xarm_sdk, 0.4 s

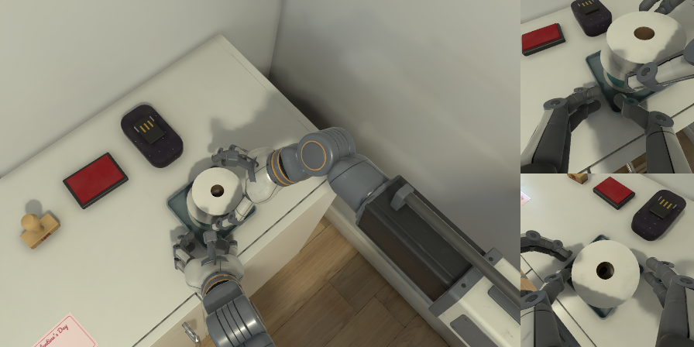R 696 -92 65, 43 44 -79, 71 -71 0, 109, tips 0 -64 146, 12 63 147, -12 63 147. L 656 -12 27, 65 -27 -71, -48 -87 -12, 18, tips 0 18 145, 12 -17 147, -12 -17 147. Camera 463 124 905, 23 -32 -92, -67 -74 9
right.set_servo_cartesian([695.5, -91.7, 65.3, -179.8, -37.9, 44.9])
right.set_gripper_position(736)
right.move_thumb(0.0, -63.6, 145.9)
right.move_index(11.5, 62.7, 146.9)
right.move_middle(-11.5, 62.7, 146.9)
left.set_servo_cartesian([656.4, -11.8, 27.0, -170.6, -44.1, -35.7])
left.set_gripper_position(120)
left.move_thumb(0.0, 18.3, 145.3)
left.move_index(11.5, -16.6, 146.6)
left.move_middle(-11.5, -16.6, 146.6)

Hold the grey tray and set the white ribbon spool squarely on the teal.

right.set_servo_cartesian([695.4, -92.0, 65.8, -179.9, -37.9, 44.9])
right.set_gripper_position(740)
right.move_thumb(0.0, -63.7, 146.4)
right.move_index(11.5, 62.4, 147.0)
right.move_middle(-11.5, 62.4, 147.0)
left.set_servo_cartesian([655.7, -11.8, 24.8, -170.4, -44.2, -35.8])
left.move_thumb(0.0, 18.4, 145.2)
left.move_index(11.5, -16.9, 146.7)
left.move_middle(-11.5, -16.9, 146.7)
